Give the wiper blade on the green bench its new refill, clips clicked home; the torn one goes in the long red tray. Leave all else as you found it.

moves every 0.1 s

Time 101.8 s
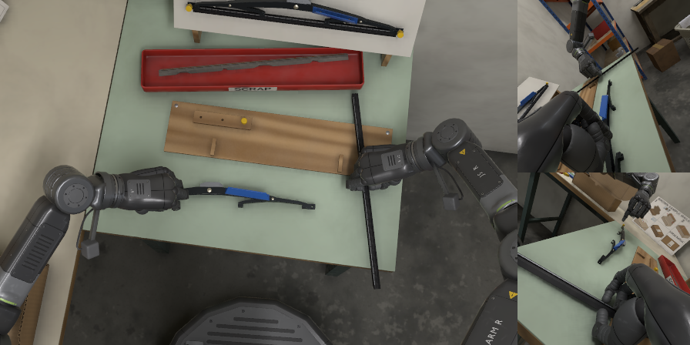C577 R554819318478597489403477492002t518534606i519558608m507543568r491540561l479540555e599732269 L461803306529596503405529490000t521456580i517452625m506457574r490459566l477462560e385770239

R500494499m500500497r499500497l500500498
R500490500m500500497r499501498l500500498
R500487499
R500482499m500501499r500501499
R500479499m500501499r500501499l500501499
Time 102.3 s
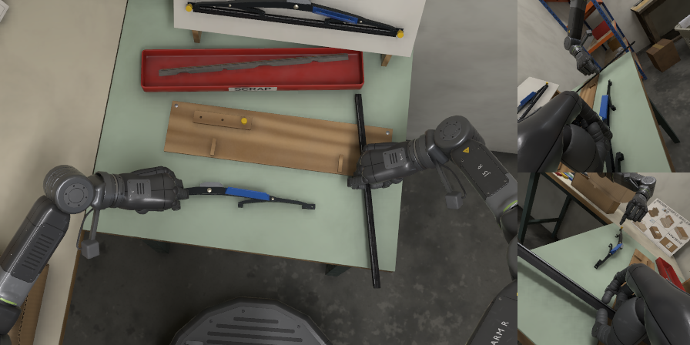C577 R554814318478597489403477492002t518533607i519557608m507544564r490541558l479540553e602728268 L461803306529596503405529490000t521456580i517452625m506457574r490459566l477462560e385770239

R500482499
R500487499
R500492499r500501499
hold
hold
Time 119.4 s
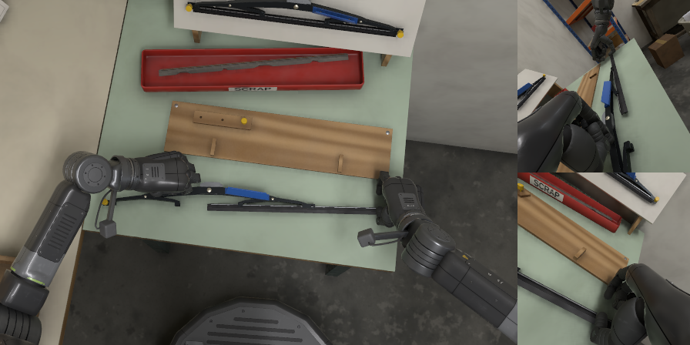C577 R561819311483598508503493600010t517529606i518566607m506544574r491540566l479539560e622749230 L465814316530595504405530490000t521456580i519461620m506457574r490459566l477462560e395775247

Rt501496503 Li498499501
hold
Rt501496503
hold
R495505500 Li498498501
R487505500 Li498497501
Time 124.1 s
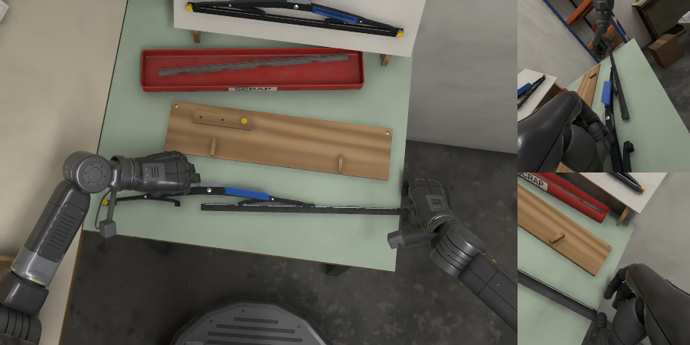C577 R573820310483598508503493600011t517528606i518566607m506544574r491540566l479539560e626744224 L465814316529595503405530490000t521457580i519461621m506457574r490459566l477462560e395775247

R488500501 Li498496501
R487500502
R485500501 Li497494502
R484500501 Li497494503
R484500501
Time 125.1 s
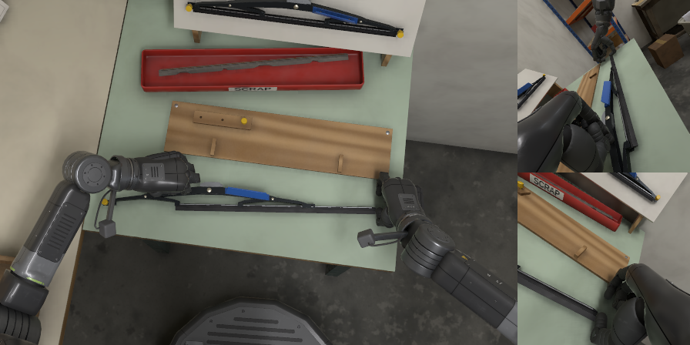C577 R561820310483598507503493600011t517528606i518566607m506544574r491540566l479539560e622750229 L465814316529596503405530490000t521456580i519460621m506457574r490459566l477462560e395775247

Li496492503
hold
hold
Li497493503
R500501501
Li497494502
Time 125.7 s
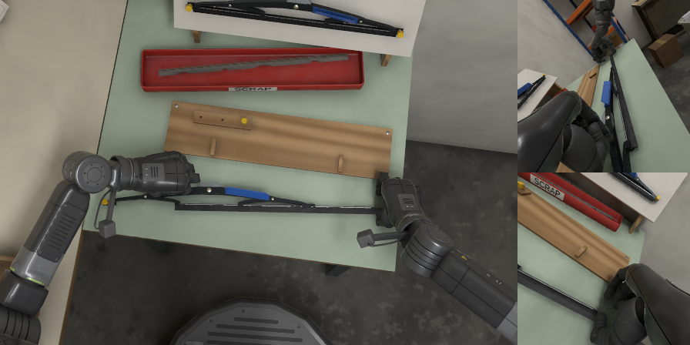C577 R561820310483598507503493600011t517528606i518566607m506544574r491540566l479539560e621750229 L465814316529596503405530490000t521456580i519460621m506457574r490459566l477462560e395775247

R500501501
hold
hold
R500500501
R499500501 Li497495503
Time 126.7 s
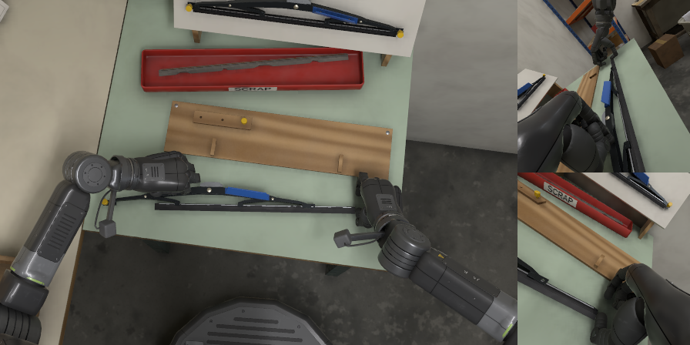C577 R549820310483598507503493600011t517528606i518566607m506544574r491540566l479539560e617755233 L465814316529595503405530490000t521456580i519461621m506457574r490459566l477462560e395775247

R464499502e481515516 Li497494502
R469499500e484512514
R476500499e487510510 Li497493502
R481501498
R483500499 Li497494503
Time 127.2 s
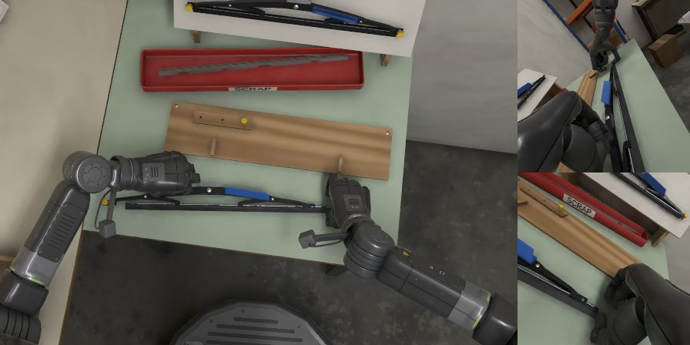C577 R535820310483598507503493600011t517528606i518566607m506544574r491540566l479539560e609762240 L465814316529595503405530490000t521456580i519459620m506457574r490459566l477462560e395775247

R486500500 Li497494503
R489500500 Li497495503
R491500501 Li498496502
R491500501
R492500501
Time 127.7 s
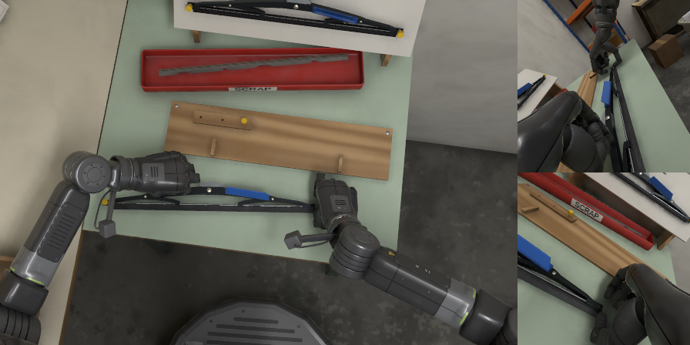C577 R529820310483598507503493600011t517528606i518566607m506544574r491540566l479539560e605765242 L465814316530595503405530490000t521456580i519460621m506457574r490459566l477462560e395775247

R493500501 Li497495502
R495500501
Li497494502
hold
Li497493502
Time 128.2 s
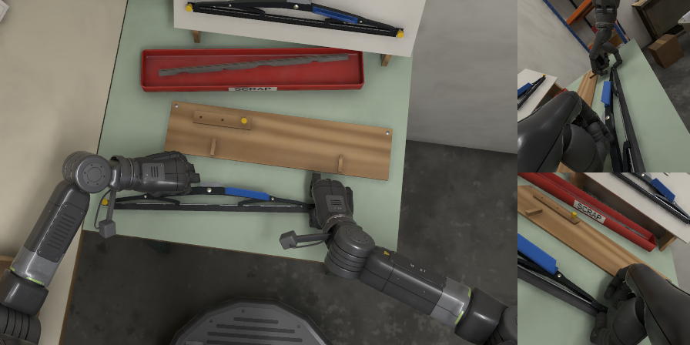C577 R528820310483598507503493600011t517528606i518566607m506544574r491540566l479539560e604766242 L465814316530595503405530490000t521456580i519460621m506457574r490459566l477462560e395775247

hold
R503496501 Li497494503
R505491501 Li497494503
R505484501 Li497495503
R503479501 Li498496502
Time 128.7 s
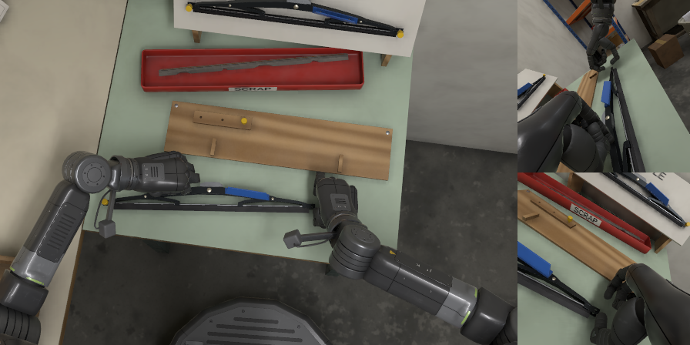C577 R529815310483598508503493600011t517528606i518566607m506544574r491540566l479539560e605764242 L465814316530595503405530490000t521456580i519460621m506457574r490459566l477462560e395775247

R501481501
R501486502e503492505
Li497494502
R500498501
Li497493502
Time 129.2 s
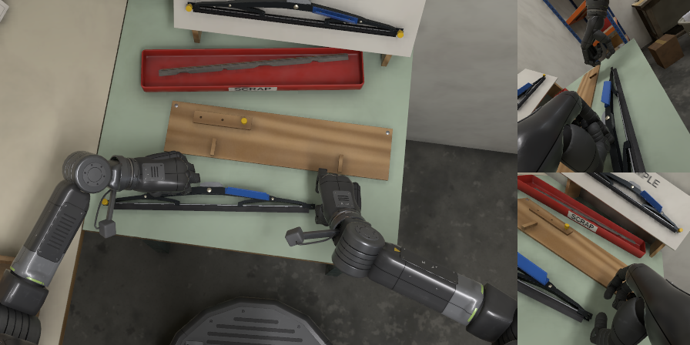C577 R530810310483598507503493600011t517528606i518566607m506544574r491540566l479539560e607761244 L465814316530595503405530490000t521456580i519460621m506457574r490459566l477462560e395775247

hold
Ri500500501
Rt501497504i499504506 Li497494503
Rt501487514i497516515
Rt501474518i497530516
Rt499467513i499534509 Li498496502
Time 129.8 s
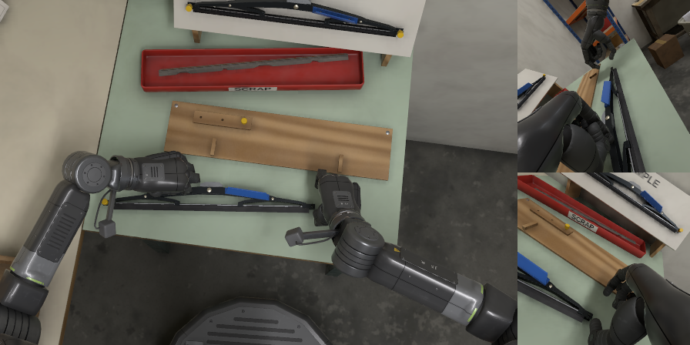C577 R530810310483598507503493600032t518516620i515583623m506544574r491540566l479539560e607761244 L465814316530595503405530490000t521456580i519460621m506457574r490459566l477462560e395775247

Rt499472503
Rt497484498
Li498496502
hold
Rt499499500
hold
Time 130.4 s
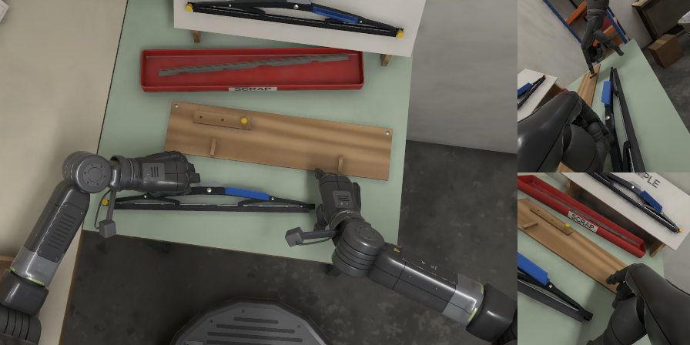C577 R530810310483598507503493600071t515488623i515604624m506544574r491540566l479539560e607761244 L465814316530595503405530490000t521456580i519460621m506457574r490459566l477462560e395775247

hold
hold
Li498495502
R498499503t500506501i500495501 L499507500
R495498507t500509502r499500499l500501499 L499506500i498494502
R490496512t500506501i500499500r499500500l500501500 L499504501
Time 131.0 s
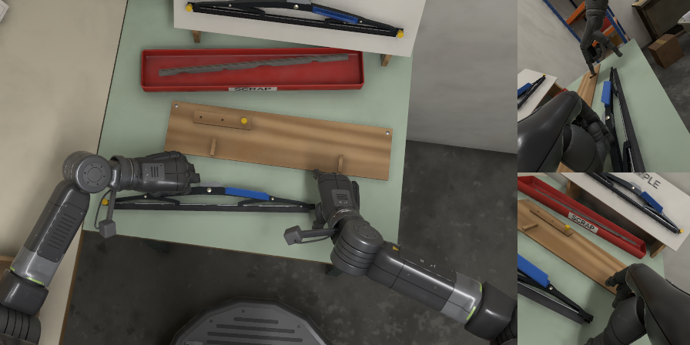C577 R529810311483598507503493600063t515493624i515598626m506544574r490540566l479539559e606761245 L465814316529596503405530490000t521456580i519460621m506457574r490459566l477462560e395775247

R485494518t500504500i500499499 L499501501
R479491523t500504500i500501499l500500501 L499498500
R476490527t500504500i500501499 L500495500
R474490528t500505500i500498498 L501493500i499499501
R473490529i500505499r500500499l501500499e470497526 L500491499i499498501
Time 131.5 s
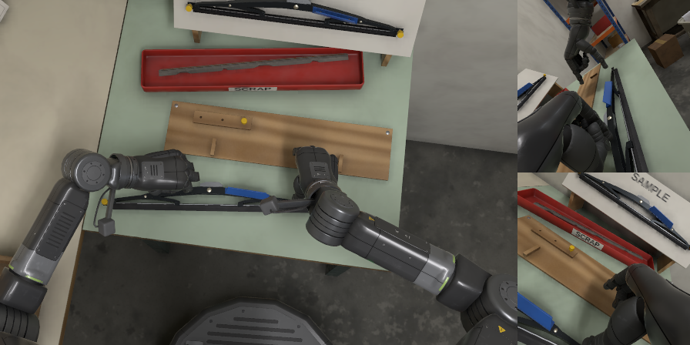C577 R518806324483598507503494600054t515500624i515593627m506544574r490540566l478539560e595763256 L465812317529596503405529490000t521456580i518454623m506457574r490459566l477462560e394774247

R475493528500501503500t500507501i499500500m500500497r500500497l501500497e473497522 L500491498
R478495526500502507500t500504500i500502499m500500501r501500500l501500500e478499514 L500491499i500498501
R481498523500502510500t500504500i500493499m500500501r500500501l500500501 L500492498
R484498522500503513500i500495499 L500492496
R484501521500503514500t500503500 L499493493
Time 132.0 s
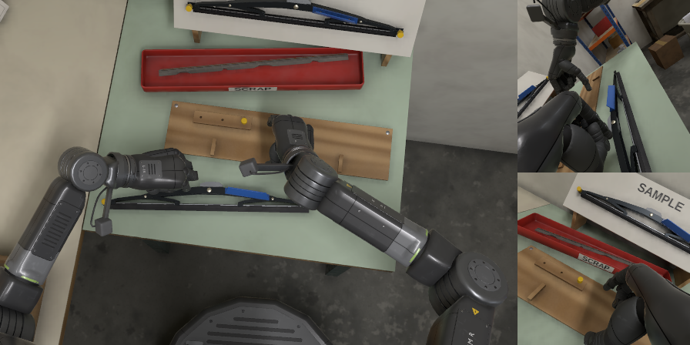C577 R506804338470595507507495600045t515506625i515589627m506544574r490540566l479539559e583763263 L464808316529596503405529490000t521456580i517452625m506457574r490459566l477462560e393773247

R484502521500503514500t500503500i500495499 L498493491
R485502521500503514500t500503500i500491500 L497494490
R486503520500503514500t500503500 L497494489
R487503517500503513500t500503500i500497500 L496493488
R491504512500502510500t500503500i500496500 L497493488
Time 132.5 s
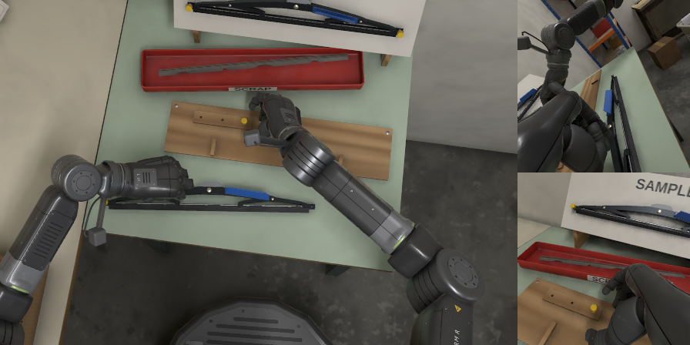C577 R496805349448585508513498599037t515510625i515581626m506544574r490540566l478539560e575766265 L462805311529596503405529490000t521456580i517452625m506457574r490459566l477462560e389772243

R495505508500502506500t500508500i500495500 L497494489
R497507505500501503500t500503500 L498495490
R498509502t500507500i500494500 L498495492
R499511500t500503500i500495500 L498495494
R500511499t500505500i500493500 L499497495
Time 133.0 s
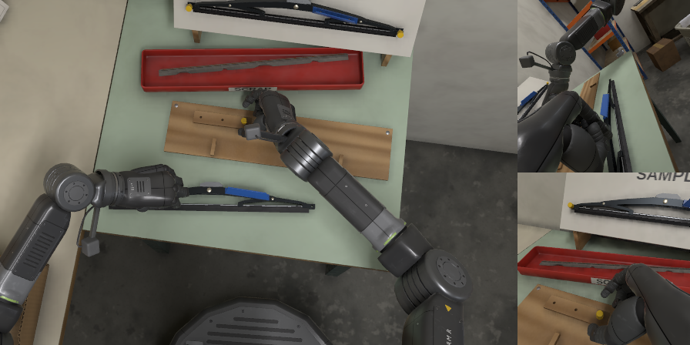C577 R494810352443582509514500599026t515518625i515574626m506544574r490540566l478539560e571767265 L460803307529596503405529490000t521456580i517452625m506457574r490459566l477462560e385770240

R501509499t500504500 L500498496
R502506499t500505500 L501498497
Rt500501499i500498499
R501500499t500503500
hold
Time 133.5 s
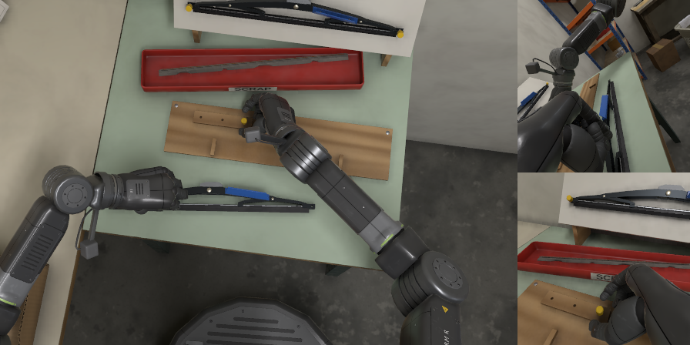C577 R494813352443582509514499599019t515522624i515569625m506544574r490540566l478539560e570768264 L460803306529596503405529490000t521456580i517452625m506457574r490459566l477462560e385770239

hold
hold
R501498499
R502497498
hold
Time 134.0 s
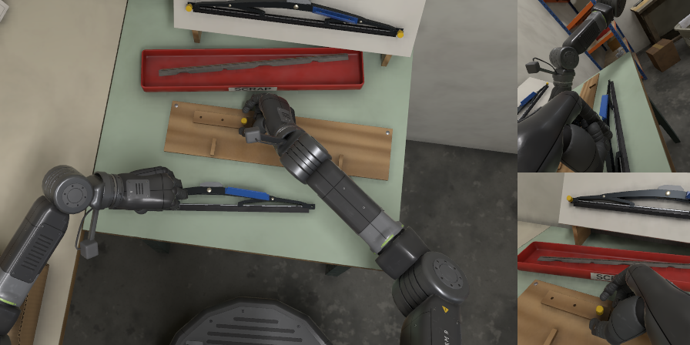C577 R494813352443582509514499599017t515524625i515569625m506544574r490540566l478539560e571768264 L460803306529596503405529490000t521456580i517452625m506457574r490459566l477462560e385770239

R502498498
hold
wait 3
Rt500503500i500499501
R500500499t500505500i500497501
Rt500506500i500496500e502498502
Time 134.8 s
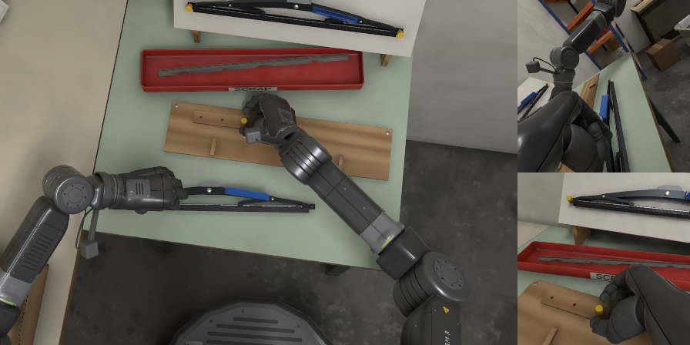C577 R494813352443582509514499599014t515526625i516568626m506544574r490540566l478539560e571768264 L460803306529596503405529490000t521456580i517452625m506457574r490459566l477462560e385770239

R501499499t500505500i500493500
Rt500505500i500493500
Rt499505500i500494500
Rt499505500i500493500
Rt500505500i501493500
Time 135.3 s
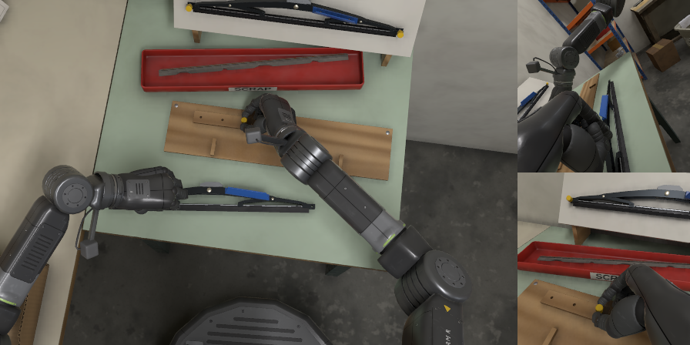C577 R495813352443582509514499599002t515534625i516559626m506544574r490540566l478539560e571768265 L460803306529596503405529490000t521456580i517452625m506457574r490459566l477462560e385770239

Rt500501499i501496499
Rt500507498i501493497m500500499r500500499l500500499
Rt501513495i502489495m500500497r500500497l500500497
Rt502517494i502486494l501500497
Rm500500497r500500497
